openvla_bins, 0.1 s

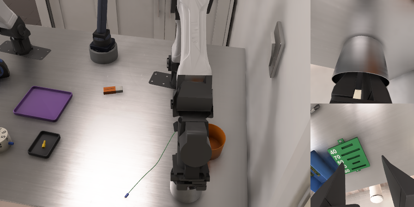R -590 -68 894, -2 75 67, 93 25 -26, 75. L 76 195 780, 0 92 39, 100 0 -2, 11. Camera 701, 0 -72 -69

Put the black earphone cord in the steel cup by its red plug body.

128 128 128 128 128 128 255 128 127 127 128 128 128 64
